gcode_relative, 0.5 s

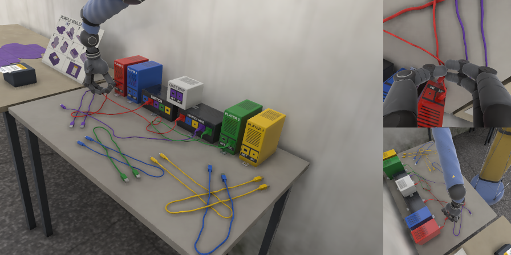R 839 -437 49, 13 -14 -98, 29 95 -9, 0, tips 0 -11 158, 15 4 159, -15 7 160. Base. Camera -518 -732 673, 86 -9 -50, -4 -99 11

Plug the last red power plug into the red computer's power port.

G91 G1 X28.8 Y-28.1 Z-2.3 A-0.9 B-0.9 C0.5 S0.0
